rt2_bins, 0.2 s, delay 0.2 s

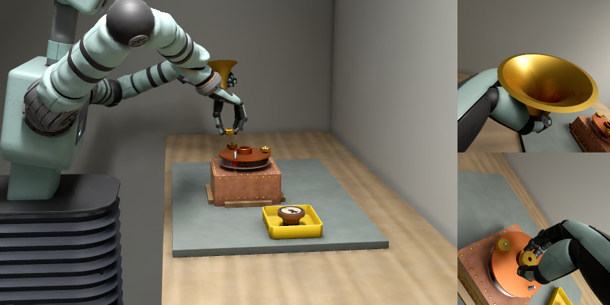R 482 -115 1024, 1 1 -100, 97 26 1, 19, tips 13 23 105, 21 55 106, 6 54 105. L 498 303 1078, 0 -95 -31, -100 0 0, 27, tips 13 -19 104, 20 -58 105, 5 -60 105. Base. Camera 349 -1661 1363, 8 97 -25, 100 -9 -1

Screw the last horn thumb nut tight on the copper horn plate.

0 130 118 118 128 128 138 243 128 128 128 128 128 128 128 128 128 128 128 128 128 128 128 214 128 128 128 128 128 128 128 128 128 128 128 128
